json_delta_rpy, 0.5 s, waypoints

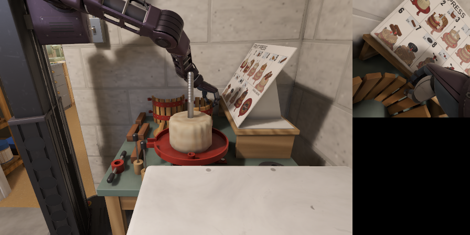R 589 -73 131, 13 -5 -99, 93 -35 14, 6, tips 14 31 103, 19 50 105, 3 49 105, -10 45 102, -23 47 92. Base. Camera 180 -853 423, 27 89 -38, 95 -30 -3

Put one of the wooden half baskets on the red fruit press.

{"arm": {"position": {"x": -1.9, "y": 0.6, "z": 0.0}, "rotation": {"roll": 0.7, "pitch": 0.1, "yaw": 0.0}, "grip": 0.00, "thumb": {"thumb_x": -0.2, "thumb_y": 9.7, "thumb_z": -2.7}, "index": {"index_x": -1.3, "index_y": -6.2, "index_z": -1.9}, "middle": {"middle_x": 0.6, "middle_y": -2.4, "middle_z": -0.8}, "ring": {"ring_x": -0.2, "ring_y": -1.2, "ring_z": -0.2}, "little": {"little_x": -0.7, "little_y": 0.8, "little_z": 0.0}}, "base": {"forward": 0.0, "left": 0.1, "turn_left": 0.0}}
